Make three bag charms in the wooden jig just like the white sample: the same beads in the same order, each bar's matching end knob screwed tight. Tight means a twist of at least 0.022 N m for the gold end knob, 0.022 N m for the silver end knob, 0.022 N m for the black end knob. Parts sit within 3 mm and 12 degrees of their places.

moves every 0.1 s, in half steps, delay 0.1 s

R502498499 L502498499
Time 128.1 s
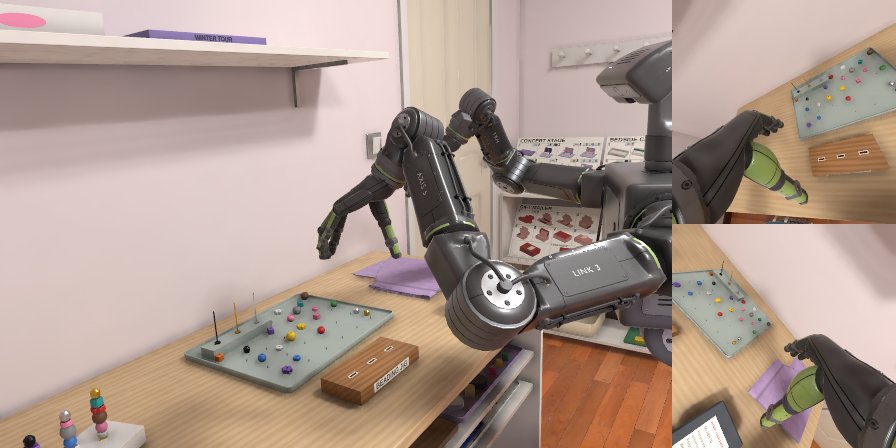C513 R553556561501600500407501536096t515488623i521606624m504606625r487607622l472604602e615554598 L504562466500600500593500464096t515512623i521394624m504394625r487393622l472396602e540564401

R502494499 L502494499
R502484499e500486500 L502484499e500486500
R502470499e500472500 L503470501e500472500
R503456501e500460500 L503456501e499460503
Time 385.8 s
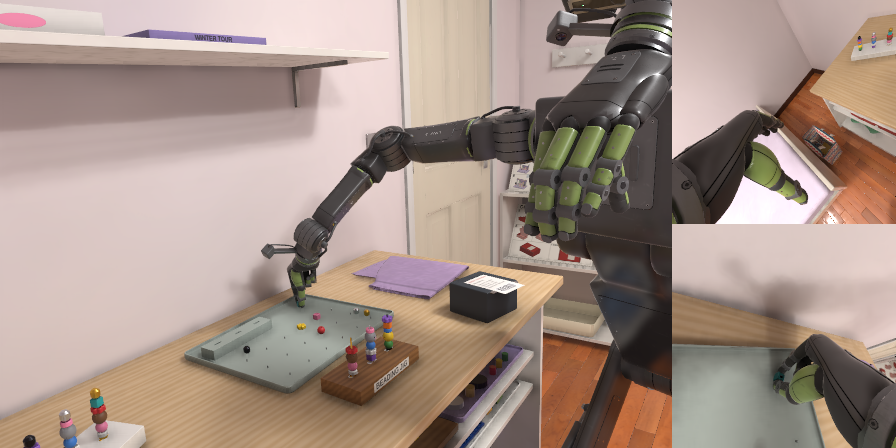C513 R468623571501600501468499595002t515535625i516559627m507544568r490540560l479540554e532529573 L549527365500600500586500552096t515512623i521394624m504394625r487393622l472396602e622529352

R503482498m500500497r500501498l500501498
R506472487498496501500
R511466472498492501500
R517464449500488500500m500501499r499501499l500501499
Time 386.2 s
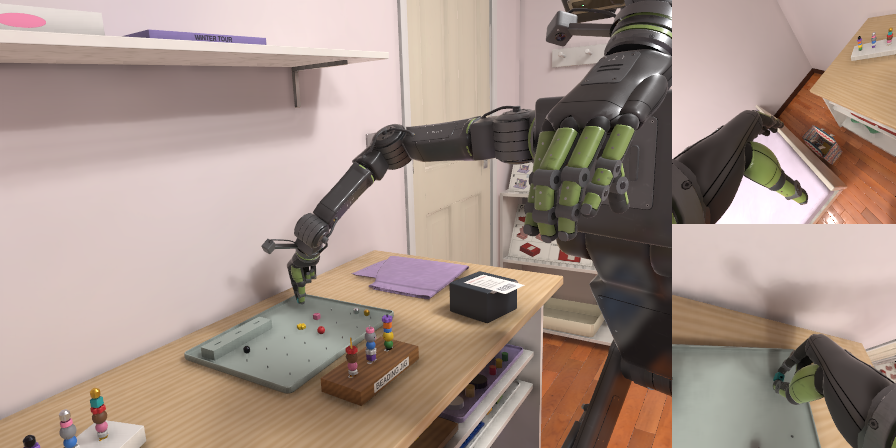C513 R469618568501600500465500594002t515535625i516559627m507544565r491541558l479541553e534527575 L549527365500600500586500552096t515512623i521394624m504394625r487393622l472396602e622529352

R520464428500484500500
R526462407500480500500
R533460391500480500500
R535462383500480500500e475490476
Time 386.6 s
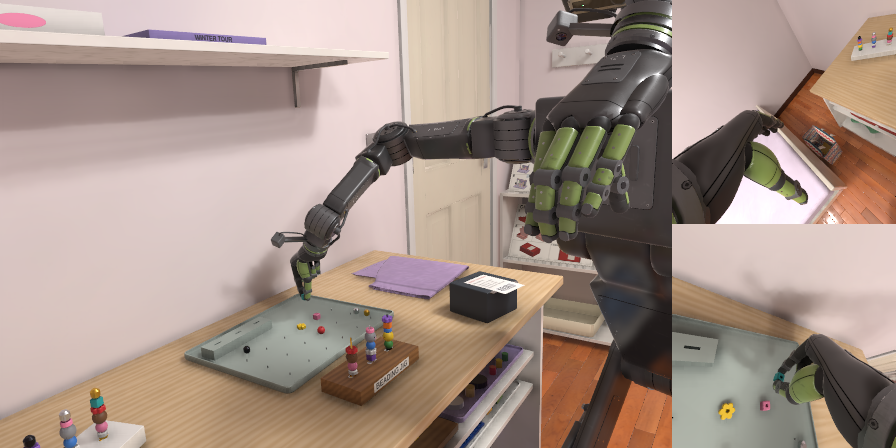C513 R474610549500600501453500588002t515535625i516559627m507545564r490542558l478542552e533526575 L549527365500600500586500552096t515512623i521394624m504394625r487393622l472396602e622529352

R535466383500480500500e469490466
R535468383500480500500e463490457
R535468383500482500500
R535468383499482498500
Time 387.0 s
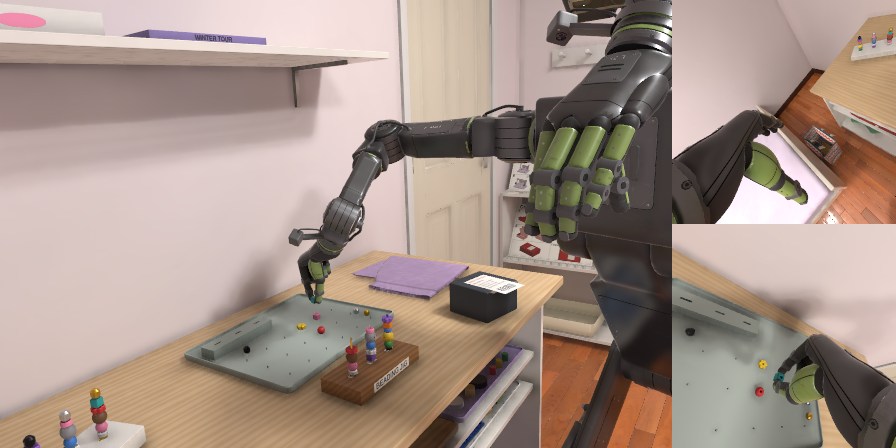C513 R481603524500600501441499580002t515535625i516559627m507545564r490542558l478542552e526524566 L549527365500600500586500552096t515512623i521394624m504394625r487393622l472396602e622529352

R535468383499480498500
R536468385500480500500
R535468383500480500500
R535470383500480500500e464488409
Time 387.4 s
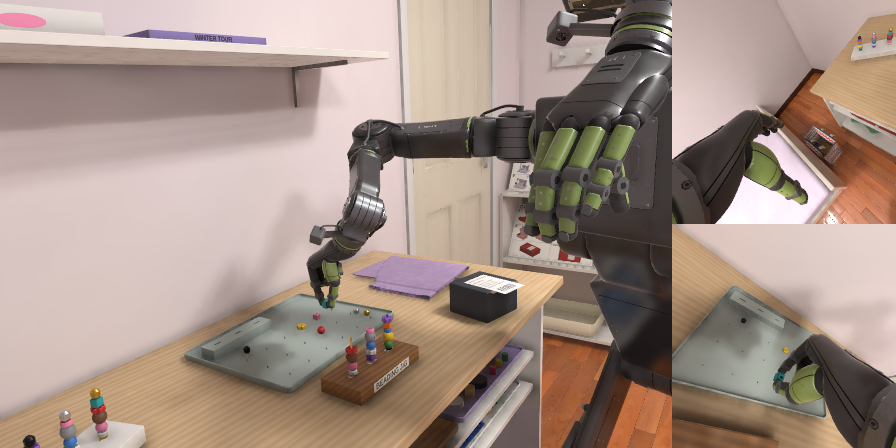C513 R488597499500600501429499571002t515535625i516559627m507545564r490542558l478542552e518523551 L549527364500600500586500552096t515512623i521394624m504394625r487393622l472396602e622529352

R534472386499482498500e469488406
R532478397499482498500e476490411
R528484411500480500500e483496425
R521490429500482500500
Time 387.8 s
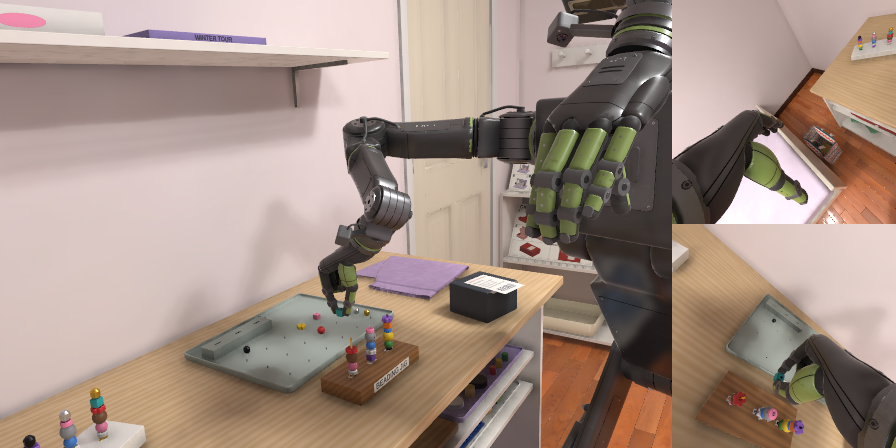C513 R495593476500600501420499560002t515535625i516559627m507545564r490542558l478542552e513521533 L549527364500600500586500552096t515512623i521394624m504394625r487393622l472396602e622529352

R515500450500484500500
R509506470498488501500
R506506484497492499500
R504504495
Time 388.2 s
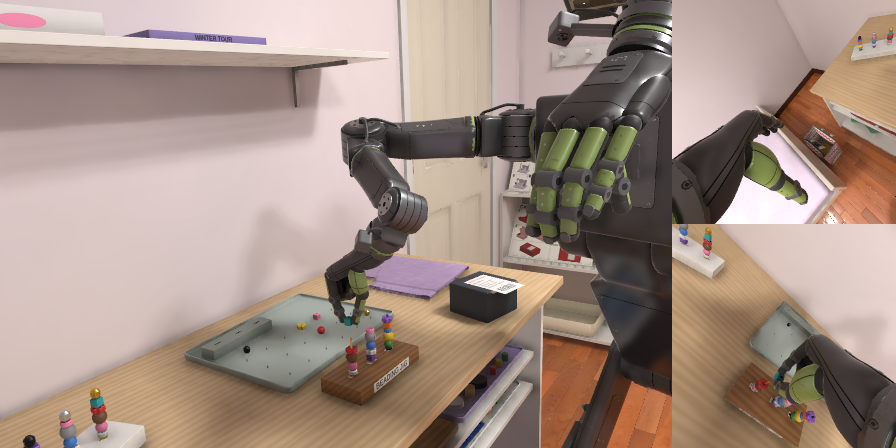C513 R497594468500600501415500553002t515535625i516559627m507545564r490542558l478542552e512521527 L549527364500600500586500552096t515512623i521394624m504394625r487393622l472396602e623529352

R502502499
R501500502
Rt502509498r500501500
hold
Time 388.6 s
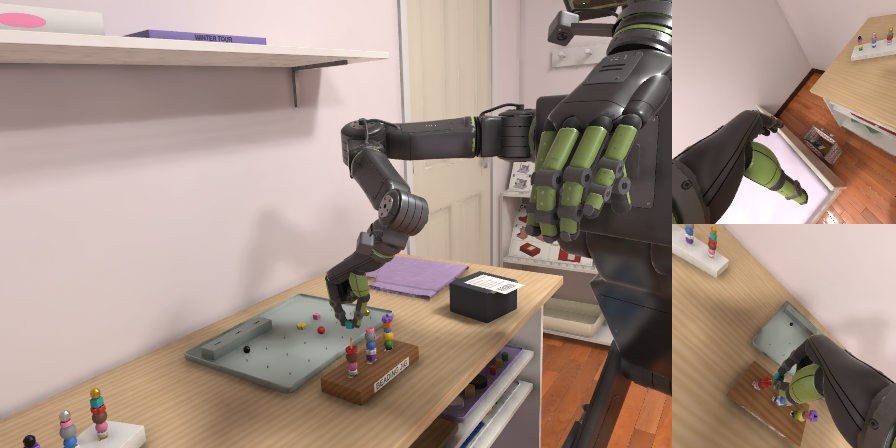C513 R497594468501600501415500552002t515535625i516559627m507545564r490542557l478542552e512522527 L549527364500600500586500552096t515512623i521394624m504394625r487393622l472396602e623529352

hold
hold
hold
R500500504
hold
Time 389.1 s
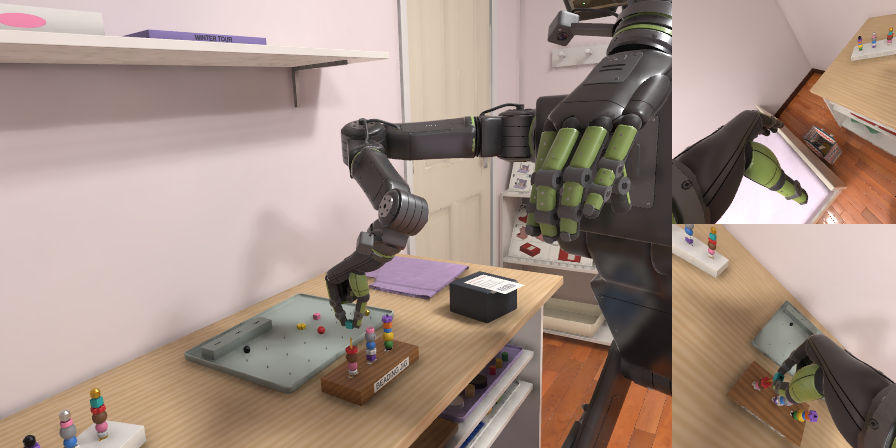C513 R497594468501600501415500552003t515534625i516558626m507545564r490542558l478542552e512522527 L549527364500600500586500552096t515512623i521394624m504394625r487393622l472396602e623529352

hold
hold
R503500501
R501504502
R501508502
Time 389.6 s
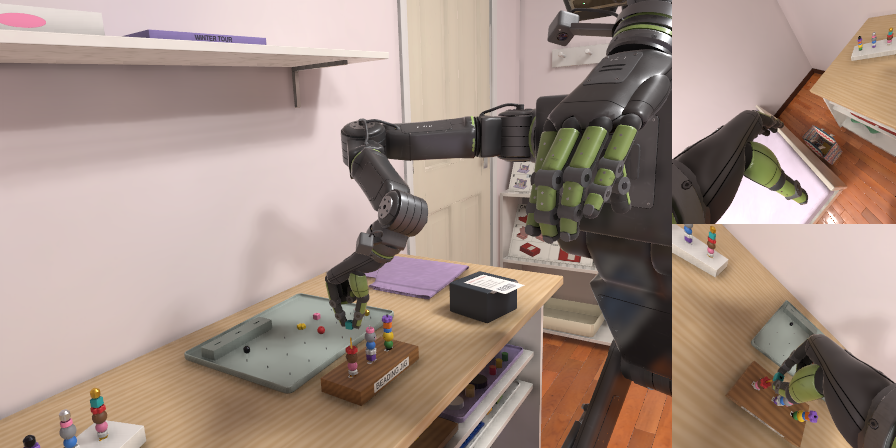C513 R497595468501600501415500552003t515534625i516558626m507545564r490542558l478542552e512522527 L549527364500600500586500552096t515512623i521394624m504394625r487393622l472396602e623529352

R501508502501500502500
R501508502
R499510503
R501510502
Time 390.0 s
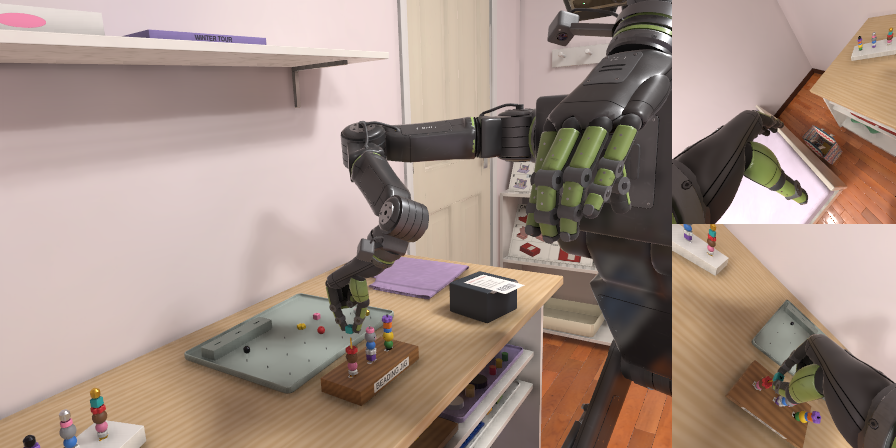C513 R497597469500600501415499552003t515534625i516558626m507545564r490542558l478542552e512523526 L549527364500600500586500552096t515512623i521394624m504394625r487393622l472396602e623529352

R501508502
R501508502
R501508502
R503510501
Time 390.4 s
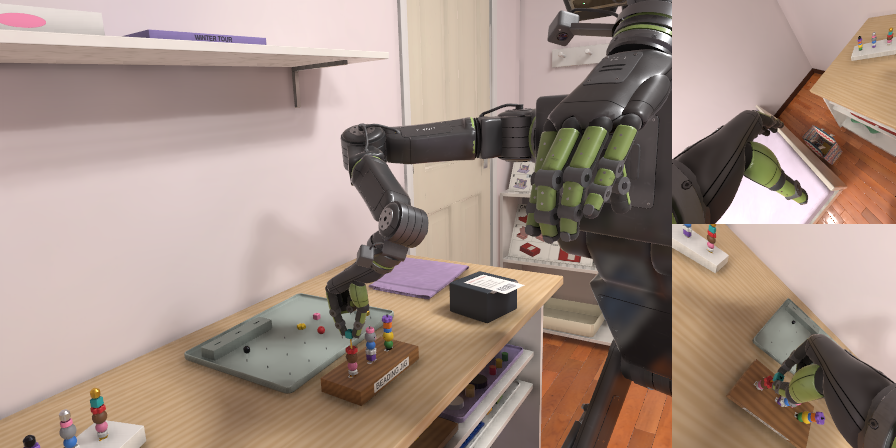C513 R497600469500600501415499552003t515534625i516558626m507545564r490542558l478542552e512524526 L549527364500600500586500552096t515512623i521394624m504394625r487393622l472396602e623529352

R503508501
R501508502
R501508502
R501510502
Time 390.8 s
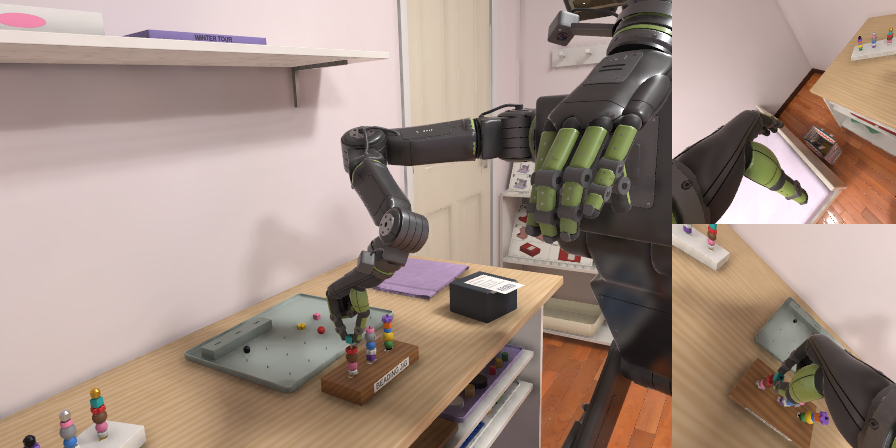C513 R497602469500600501415499552003t515534625i516558626m507545564r490542558l478542552e512526525 L549527364500600500586500552096t515512623i521394624m504394625r487393622l472396602e623529352

R503510501
R503506501
R501502502
hold
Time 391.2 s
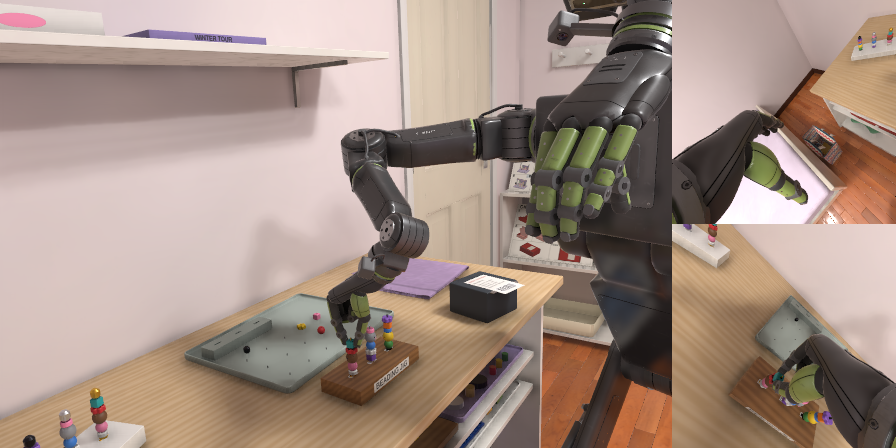C513 R497604469500600501415499552003t515534625i516558626m507545564r490542558l478542552e512527525 L549527364500600500586500552096t515512623i521394624m504394625r487393622l472396602e623529352

hold
hold
Rt500505499i501495499
Rt499500500i500499500
Rt500498500i500502500
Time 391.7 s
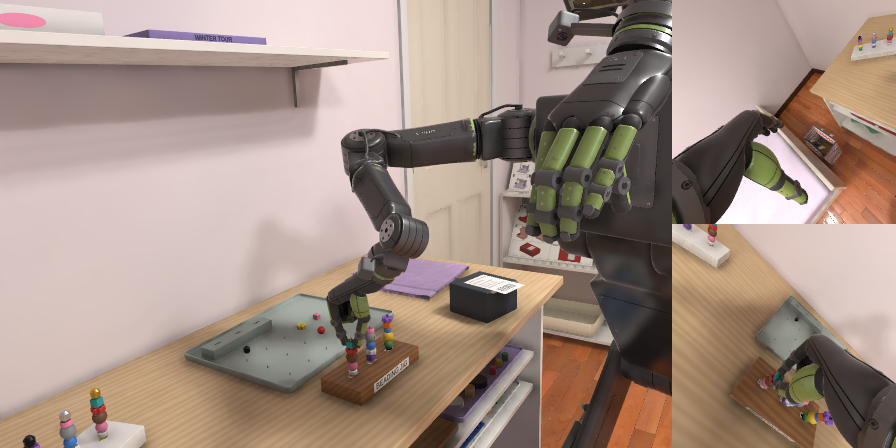C513 R497604469500600501415499552004t515533625i516559627m507545564r490542558l478542552e512527525 L549527364500600500586500552096t515512623i521394624m504394625r487393622l472396602e623529352

Rt500496500i499504500
Rt501492499i499509499m500500502r500500502l500499502
Rt500494499i499507499m500499505r500500503l500498503
Rt500498499i500504499m500500504r500498506l500499502
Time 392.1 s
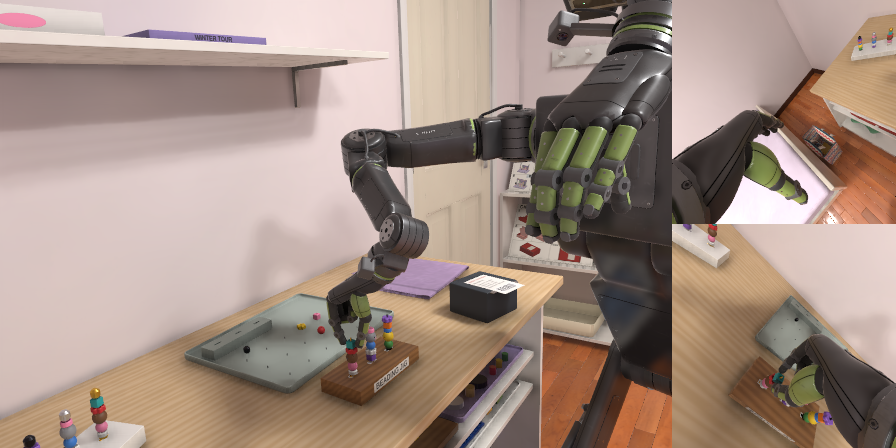C513 R497604469500600501415499552014t515526625i515566626m507544568r490542560l478540554e512527525 L549527364500600500586500552096t515512623i521394624m504394625r487393622l472396602e623529352

Ri500500499m500499506l501498503
R503496501t500502500i500499500m500499505r500500502l501498503
Rr500500502
R501492502r500500502l500500502
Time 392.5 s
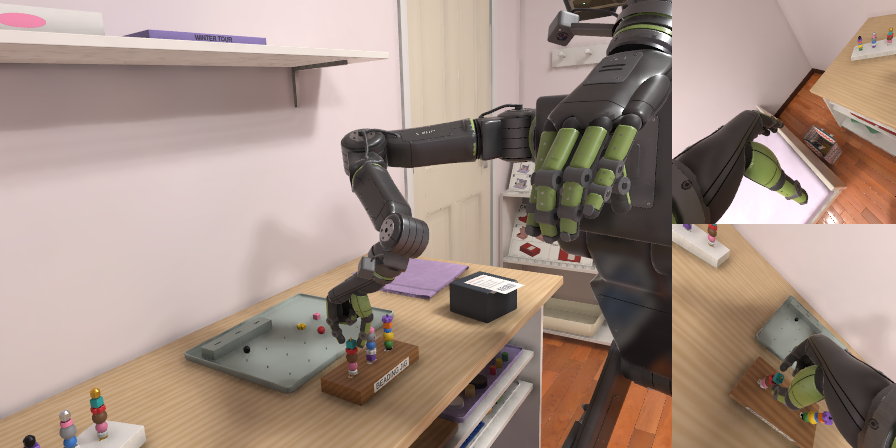C513 R497603469500600501415499552012t515528624i515566626m507543573r490541564l479538557e512526525 L549527364500600500586500552096t515512623i521394624m504394625r487393622l472396602e623529352

R501488502m499500501
R502476503500504500500
R503464508500514500500l500501501
R506460527500526500500
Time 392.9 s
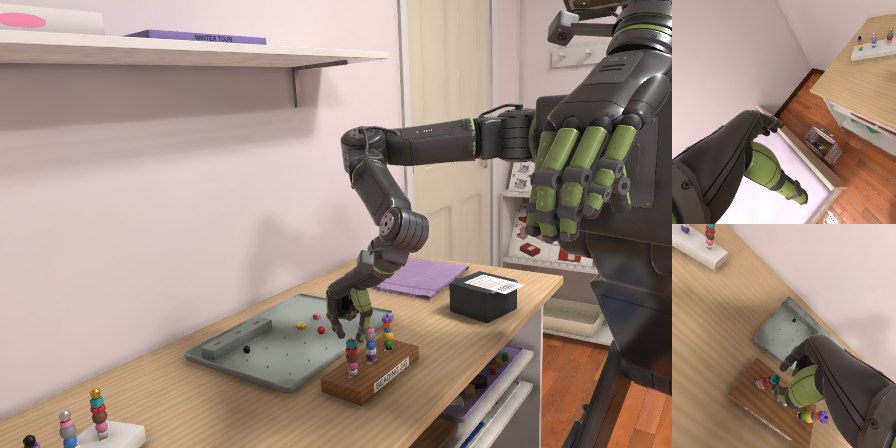C513 R497599469500600501417499556012t515528624i515566626m506543574r490541565l478539558e512525526 L549527364500600500586500552096t515512623i521394624m504394625r487393622l472396602e623529352

R512470559500538500500r500499501
R516486592500544500500l501500501e507482555 Le500500500
R519504616500546500500e513482572 Le502500499
R521516626500546500500e521496589
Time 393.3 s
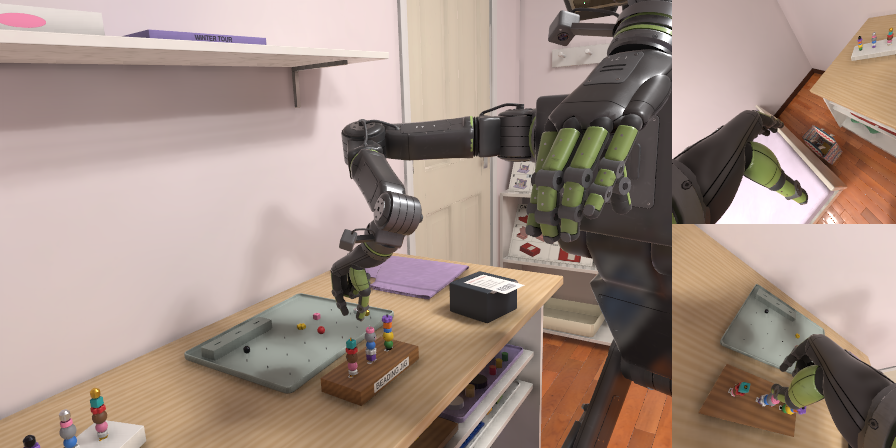C513 R500596487500600501438499578012t515528624i515566626m506543574r490540566l479539560e513521537 L549527364500600500586500552096t515512623i521394624m504394625r487393622l472396602e623529352

R522524628501546497500
R522526628502546499500
R520528625500544500500
R520530625500546500500
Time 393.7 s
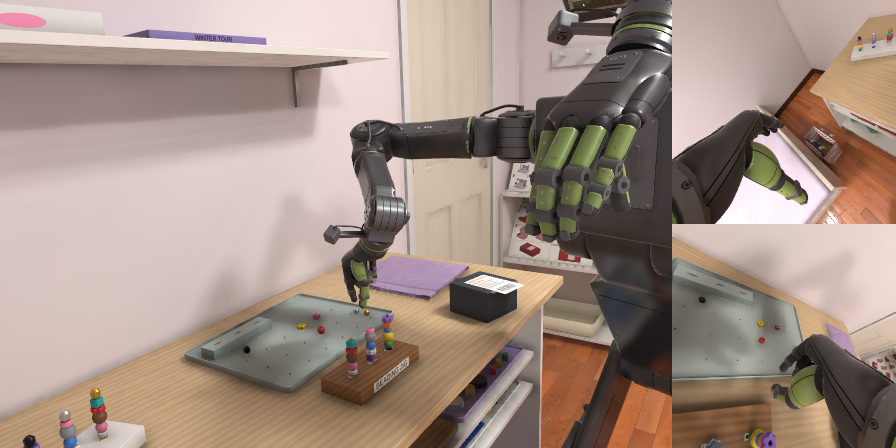C513 R504602514500600501468500595012t515528624i515566626m506543574r490540566l479539560e521524558 L549527364500600500586500552096t515512623i521394624m504394625r487393622l472396602e623529352

R522532624502546499500
R521532615502546499500
R520532601500546500500
R516530580501542502500
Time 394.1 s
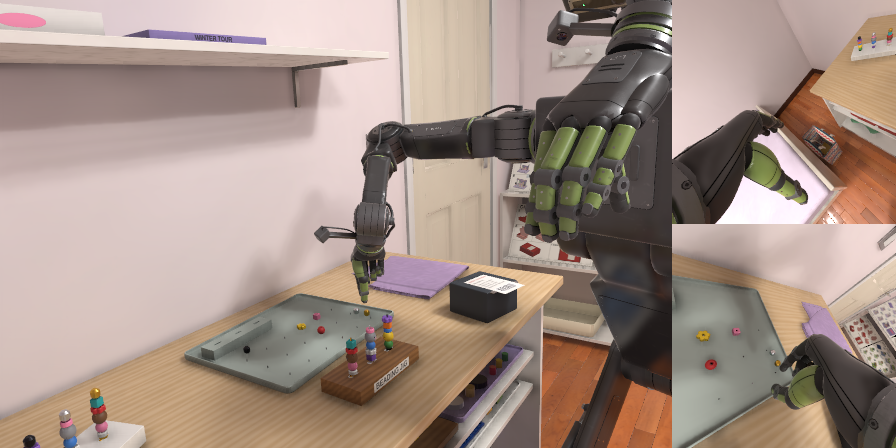C513 R508609539501600500502500600012t515528624i515566626m506543574r490540566l479539560e532526574 L549527365500600500586500552096t515512623i521394624m504394625r487393622l472396602e623529352

R512526559501538502500
R509520540500532500500
R504516521500524500500
R504510510502514499500
